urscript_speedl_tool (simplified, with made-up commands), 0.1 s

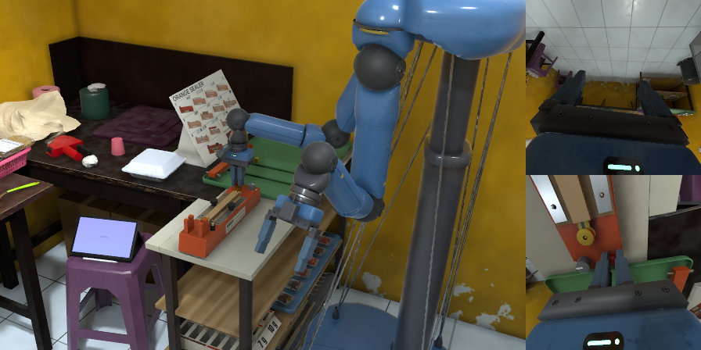R -69 856 1653, 0 100 0, -91 0 42, 13. L 49 673 960, -35 83 -44, 78 0 -62, 94. Base. Camera 932, 1 45 89, 100 -2 0

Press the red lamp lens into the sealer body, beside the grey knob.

right: speedl(in_tool([0.000, 0.000, 0.000, 0.00, 0.00, 0.00]), a=5)
right: rq_move(179)
left: speedl(in_tool([0.000, 0.000, 0.000, 0.00, 0.00, 0.00]), a=5)
left: rq_move(0)
set_base([0.000, 0.000, 0.00])
